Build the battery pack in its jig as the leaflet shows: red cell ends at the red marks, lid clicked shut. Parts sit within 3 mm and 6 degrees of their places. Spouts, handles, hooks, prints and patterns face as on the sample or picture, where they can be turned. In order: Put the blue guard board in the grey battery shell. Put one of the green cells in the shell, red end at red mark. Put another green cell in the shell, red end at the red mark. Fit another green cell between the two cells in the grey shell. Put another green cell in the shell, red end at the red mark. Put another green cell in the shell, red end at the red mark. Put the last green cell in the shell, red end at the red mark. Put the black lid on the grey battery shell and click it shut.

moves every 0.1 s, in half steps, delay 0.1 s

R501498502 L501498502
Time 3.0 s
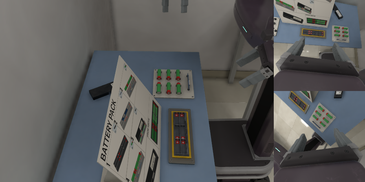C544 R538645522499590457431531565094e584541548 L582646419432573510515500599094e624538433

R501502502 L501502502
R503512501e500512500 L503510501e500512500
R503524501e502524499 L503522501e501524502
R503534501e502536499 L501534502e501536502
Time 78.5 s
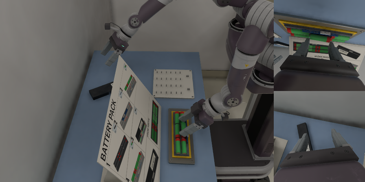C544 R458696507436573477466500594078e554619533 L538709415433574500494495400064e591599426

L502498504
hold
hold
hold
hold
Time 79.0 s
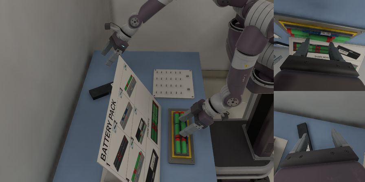C544 R458696507436573477466500594078e554619533 L538709415433574500494495400064e591599426

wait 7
L500500500498502501500
L499502498
L500504500
L502504504
L503502507
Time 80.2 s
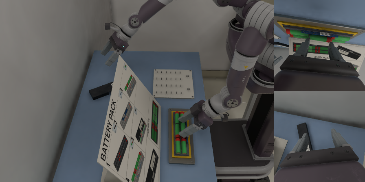C544 R458696507436573477466500594078e554619533 L538710415433574500493494400064e591600425

L503500507503500501500
L503502503504500500500
L502504499506500500500
L501502497506500500500
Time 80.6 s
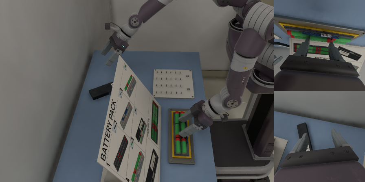C544 R458696507436573477466500594078e554619533 L538711415433574502493496400064e590601424

L502498499504500500500
hold
hold
L501498502500500500510
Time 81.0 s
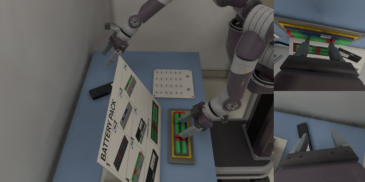C544 R458696507436573477466500594078e554619533 L538712415433574504493499400064e590601423

L501498502500500500507
hold
hold
L503496501
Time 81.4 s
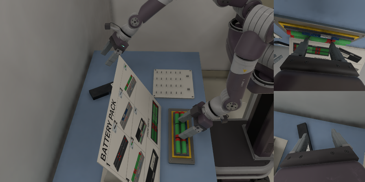C544 R458696507436573477466500594078e554619533 L538712415433574504493499400071e590601423

L503492501500502500500
L503488501500506500500
L503490503500514500500
L503492503500520500471
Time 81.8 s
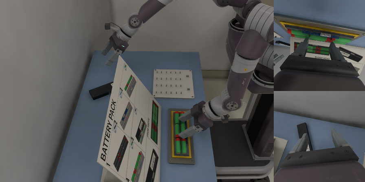C544 R458696507436573477466500594078e554619533 L538710415433574508488499401071e591600422

L502496504501524502500
L502502504501524502500
L502508504500516500500
L501514502
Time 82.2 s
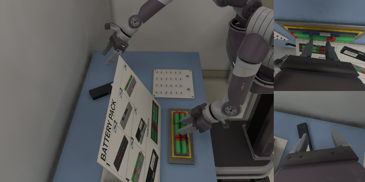C544 R458696507436573477466500594078e554619533 L538711415435574518472499404042e590601418

L501516502
L503520503
hold
hold
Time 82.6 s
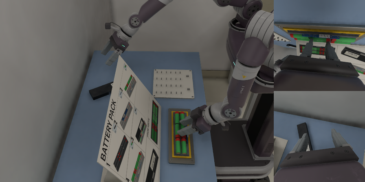C544 R458696507436573477466500594078e554620533 L538712415434573518472499404042e589603417

hold
hold
L503520503500498496500
L503524503500496494500
hold
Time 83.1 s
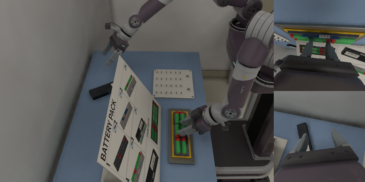C544 R458696507436573477466500594078e554620533 L538712415434573518472498404042e589603417

L503524501
hold
hold
L503526501501496493500
L503530503
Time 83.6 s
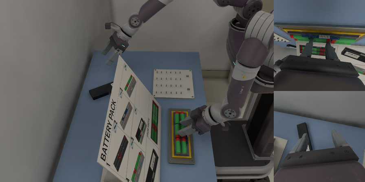C544 R458696507436573477466500594078e554620533 L538713415434573518472499404042e589604417

hold
hold
hold
R503504486500498500500 L504498500
R507510469500496500500 L506466498499496492540
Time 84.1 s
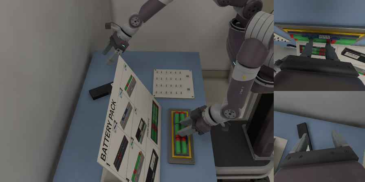C544 R458696506436573476465500594078e554620533 L538712415436574519472500404042e589603417

R518516449500492500500 L514436481498496496540
R528520437500488500500 L529424460499498498535
R530530425498486501500 L540440434
R525538425498486501500 L546464416
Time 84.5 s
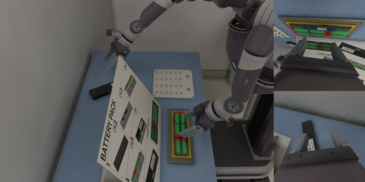C544 R463701493438573471458500591078e555622527 L543699407437575518473500404094e598593419

R517538441500488500500 L548480411
R512530465 L546488418
R507520486 L538492439
R504516498 L525494461
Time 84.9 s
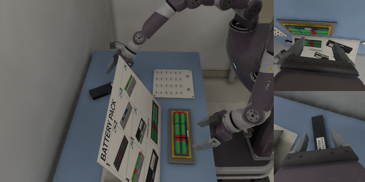C544 R465708484440573468453500589078e555627523 L552697391437576518473500404094e605593411

R501508502 L512496482
L504498494
hold
hold
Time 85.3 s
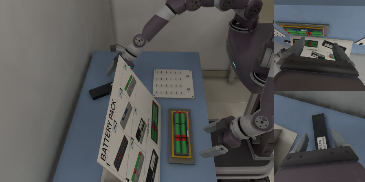C544 R465710484440573468453500588078e554628523 L554696387437576518473500404094e606593410

hold
hold
R502498504
R502498506
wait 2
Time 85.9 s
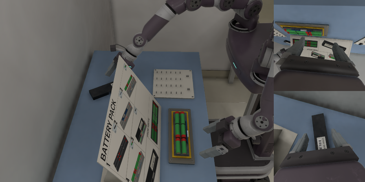C544 R465710484440573468453500589078e554628523 L554696387437576518473500404094e606593410

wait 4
R503508503
R504520505
R507528506
R506528504498498501500
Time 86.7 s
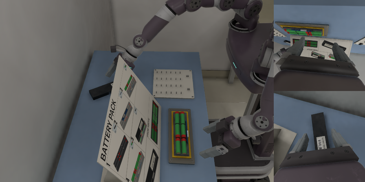C544 R465713485440573468453500589078e554631523 L554696387437576518473500404094e606593410

R503528503
R503522503
R503514503
R503506501500500500463
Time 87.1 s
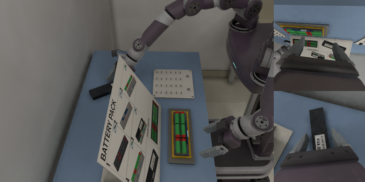C544 R466718485440573467453501588078e554636523 L554696387437576518473500404094e606593410

hold
R503500501
hold
hold
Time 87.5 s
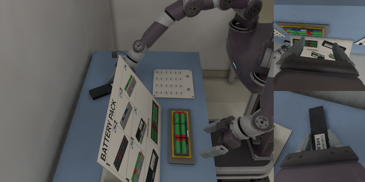C544 R466719485440573467453501588055e554636523 L554696387437576518473500404094e606593410

hold
R502498504
R502484504
R505466502
R519442503
R536430504501496502500
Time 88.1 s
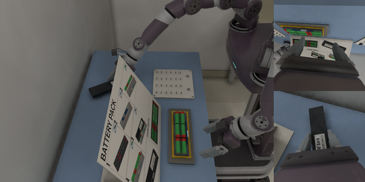C544 R467713485440573467453500588055e555630524 L554696387437576518473500404094e606593410

R566442507501488502500
R591464510503482501500
R604484511502480499500
R610494511502480499500
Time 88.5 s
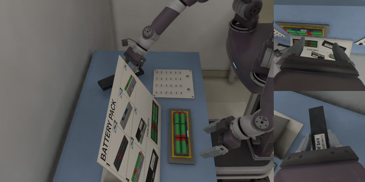C544 R486704487443572461442499582055e569620528 L554696387437576518473500404094e606593410

R610500511502480499500
R612500510503478501500
R612500510503478501500
R610500509502480499500e572482522
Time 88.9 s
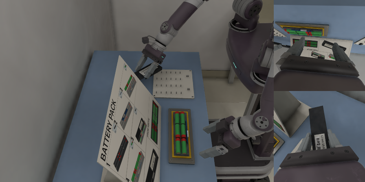C544 R510703489448572454431496572055e588618534 L554696387437576518473500404094e606593410

R607500508502480499500e560472521 Le500498500
R610500504500478500500e557466518 Le501500502
R609500492501476502500e540458507 Le502502504
R607500476503472501500
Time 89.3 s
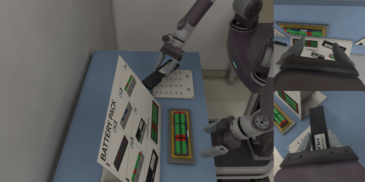C544 R532703488455572447420495560055e600611538 L554696387437576518473500404094e606593410

R589500448503470501500
R568498422503470501500
R540498403503470501500
R517498395501472502500
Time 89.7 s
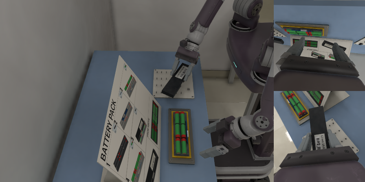C544 R544703474465573442411492544055e601608533 L554696387437576518473500404094e606593410

R502498395500476500500
R497496393501478502500
R495496394501478502500
R493494393499478503500
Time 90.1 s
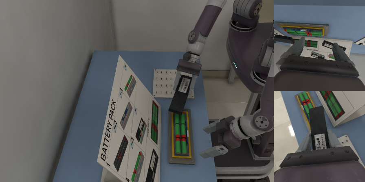C544 R544703451474574438405491529055e593609519 L554696387437576517473500404094e606593410

R493496393499480503500
R493496395499480503500
R495498398501478502500
R495504403501478502500
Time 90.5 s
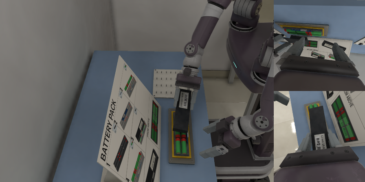C544 R542703429484575436401490514055e586613505 L554696387437576517473500404094e606593410

R495514424499484503500
R497520450499492503500
R501518476498496501500
R501514493
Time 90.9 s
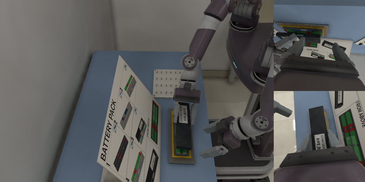C544 R541707417488575435401489506055e582620497 L554696387437576517473500404094e606593410

R500508500
hold
hold
hold
hold
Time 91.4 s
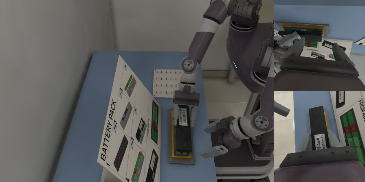C544 R541709417488574434401489505055e582621496 L554696387437576518473500404094e606593410

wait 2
R503500501
R503502501503500501500
R503504501
R503506501
R503510501
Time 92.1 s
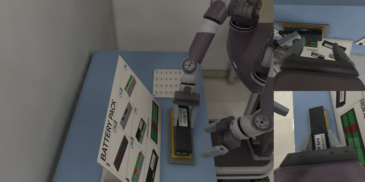C544 R541710416488575435401489505055e582622496 L554696387437576518473500404094e606593410

R503510501
R500508500
R500506500
R499506503
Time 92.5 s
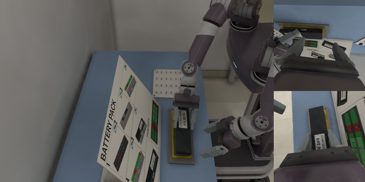C544 R541712416488575435401489505055e581624495 L554696387437576518473500404094e606593410

R502506504
R502502504
R500500506
R499498509
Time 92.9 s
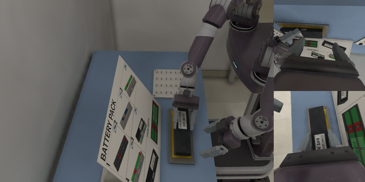C544 R541713417488575435401489505055e581625495 L554696387437576518473500404094e606593410

R496498506
R493498505500500494500
R496500506499502481500
R498504505498502479500
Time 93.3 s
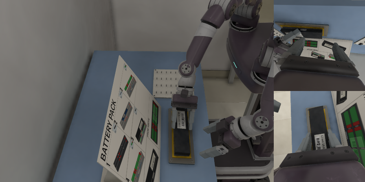C544 R540714417493575435400495506055e579626495 L554696387437576518473500404094e606593410

R500506506494500490500
R502504506493500499500
R502502506
hold
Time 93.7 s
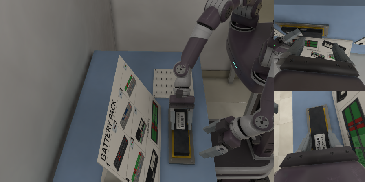C544 R539715417496573432400500506055e577628496 L554696387437576518473500404094e606593410

hold
R502502506
R502508506
R502510506
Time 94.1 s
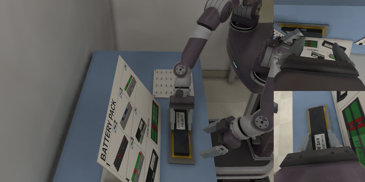C544 R539715417496573431400501506055e577628496 L554696387437576518473500404094e606593410

R502516506
R502520506
R502522506
R502522506
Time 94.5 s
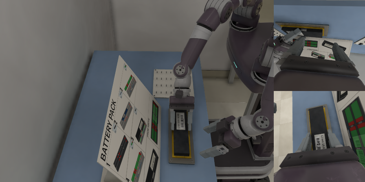C544 R539716417496572431400501506055e577629496 L554696387437576518473500404094e606593410

hold
hold
R502514506
R502508506
R502504506
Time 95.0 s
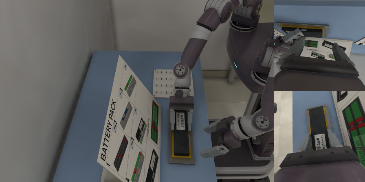C544 R539716417496572431400501506055e577629496 L554696387437576518473500404094e606593410

R502502506503500501520
hold
hold
hold
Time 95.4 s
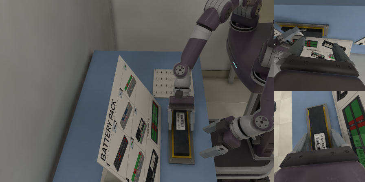C544 R539716417496573432400500506075e577629496 L554696387437576518473500404094e606593410

R503496501
R503484501
R503472503
R503452507
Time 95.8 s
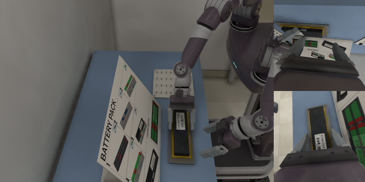C544 R539713417496573432400500506075e578626497 L554696387437576518473500404094e606593410

R502436514500500500506
R503424527
R505422539
R505428543
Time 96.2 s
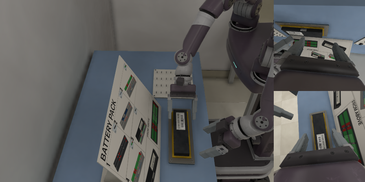C544 R540698422496573432400500506081e580614502 L554696387437576518473500404094e606593410

R504440542
R505458533
R505470522
R503484512
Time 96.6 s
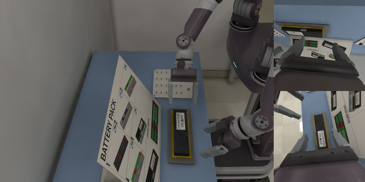C544 R540689429496573432400500506081e583605508 L554696387437576518473500404094e606593410

hold
hold
hold
hold
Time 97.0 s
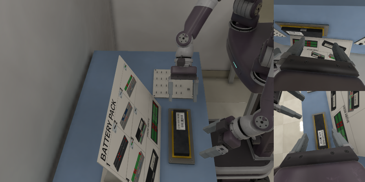C544 R540688429496573432400500506081e583605508 L554696387437576518473500404094e606593410

hold
hold
hold
hold
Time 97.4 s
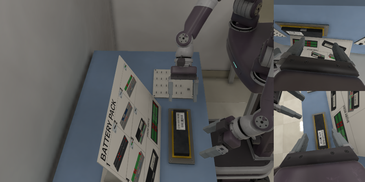C544 R540688429496573432400500506081e583605508 L554696387437576518473500404094e606593410

hold
hold
hold
hold
